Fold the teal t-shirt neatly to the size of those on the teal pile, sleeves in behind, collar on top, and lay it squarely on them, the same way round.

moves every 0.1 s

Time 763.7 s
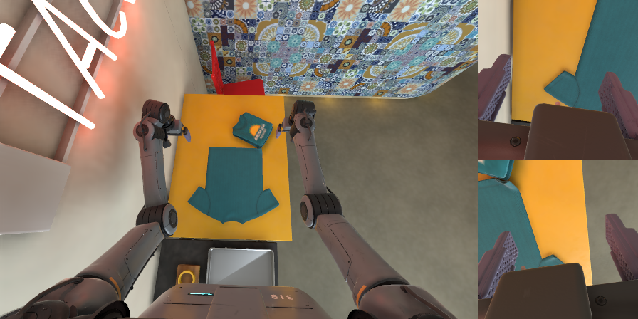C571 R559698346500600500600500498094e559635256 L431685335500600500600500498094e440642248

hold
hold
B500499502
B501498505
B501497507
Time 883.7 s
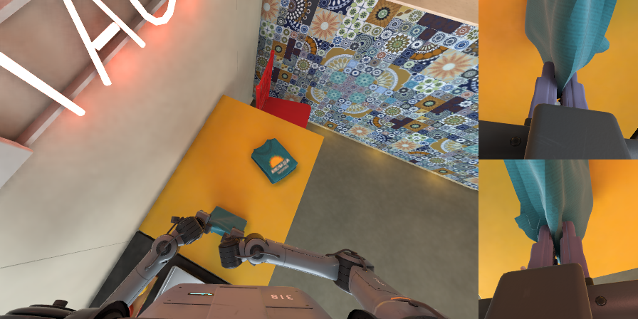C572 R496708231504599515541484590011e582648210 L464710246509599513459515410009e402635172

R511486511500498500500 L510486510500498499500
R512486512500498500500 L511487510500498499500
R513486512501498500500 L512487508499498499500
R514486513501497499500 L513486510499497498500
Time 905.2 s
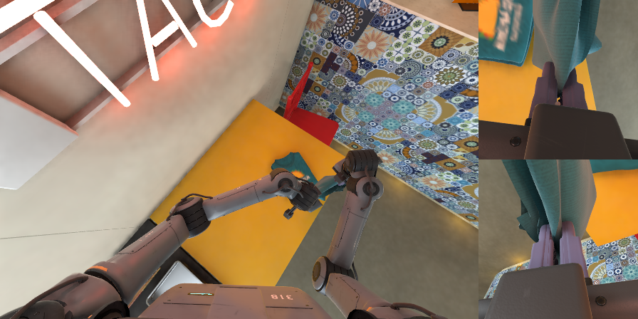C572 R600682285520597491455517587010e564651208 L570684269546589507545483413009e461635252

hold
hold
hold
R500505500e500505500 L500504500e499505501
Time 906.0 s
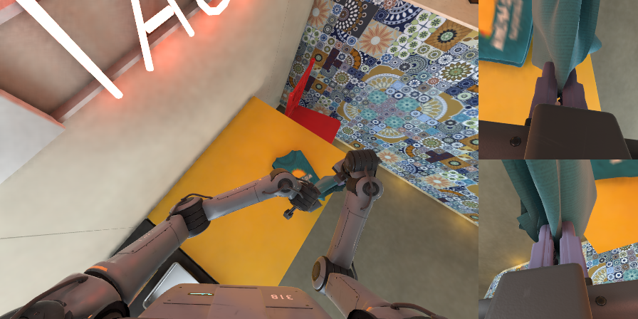C572 R609684285520597491454518587010e572652207 L578686268546589507546483413009e470635251

R500510501e501511500 L500509500e500512500
Re501503500
hold
R501500500
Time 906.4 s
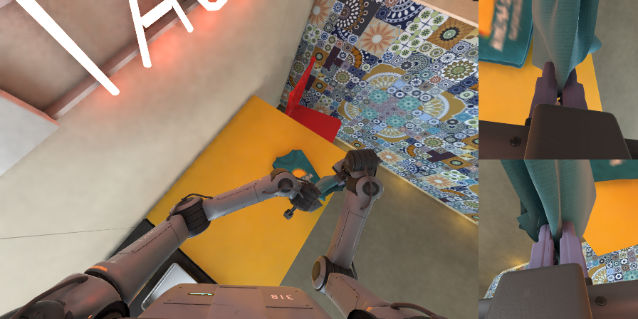C573 R604680283521597491453518587010e568649205 L573682266546589507547483413009e466633247

L499501500
hold
hold
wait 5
Le499498503
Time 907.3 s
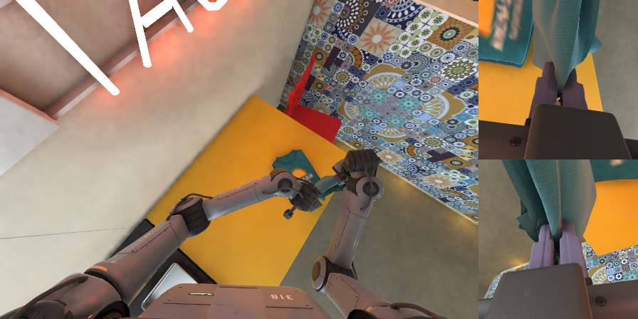C573 R604680283521597491453518587010e568649204 L573682266546589507547483413009e465633247

L500499500e498491515
Le498484525
Le499481527
Le499478526
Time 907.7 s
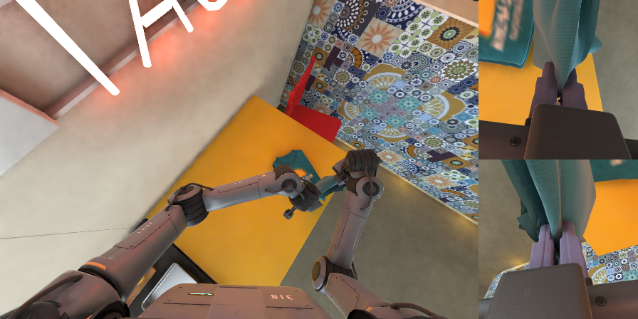C573 R604680283521597491453518587010e568649204 L573682266546589508547484413009e465627256

L500500499e501476526
Le502474525
Le503473523
Le505471521
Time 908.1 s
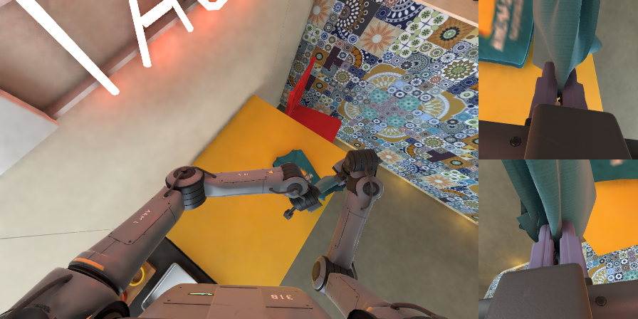C573 R604680283521597491453518587010e568649205 L573682266546589508547484413009e466615267

Le506471519
R500502500 L499501500499500500500e503480512
R500504501 L498504500498500499500e499494504
R500505501499500499500 L499505500
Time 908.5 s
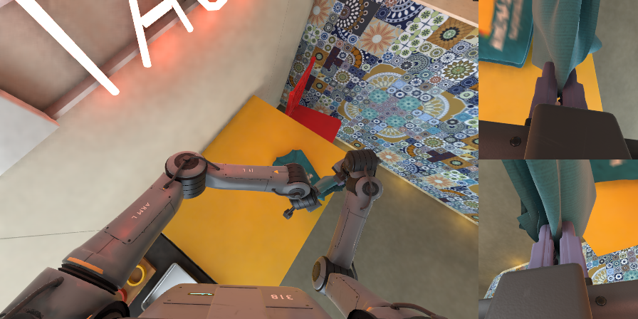C573 R604681283521597491453518587010e569649204 L573683266546588507547482413009e468607272

R500506501 L499505502499500499500
R500506502499500499500 L498505503498500499500
R499506503499499499500 L497506503
R499506504499499499500 L497506504498500499500
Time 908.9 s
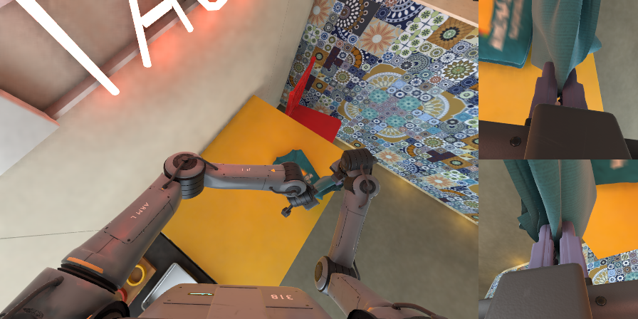C573 R603683284522597490454520586010e570649205 L572685267547588505546480414009e467608272

R499506505498500499500 L497505504
R497505507 L496504506498500499500
R496504509499500499500 L495504508498500499500
R495504511498500499500 L494505510498500499500
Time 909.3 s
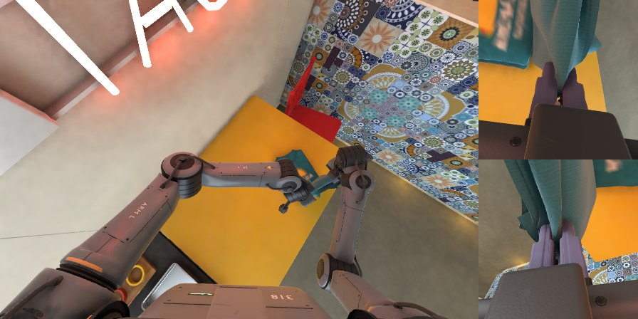C573 R602686286522597488454522586010e572648207 L571687270548588503546477414009e465609273

R494504512498499499500 L494505511498500499500
R493504514498500498500 L493504513498500499500
R492505515 L492504514498500499500
R492505516499500499500 L491504515498500499500
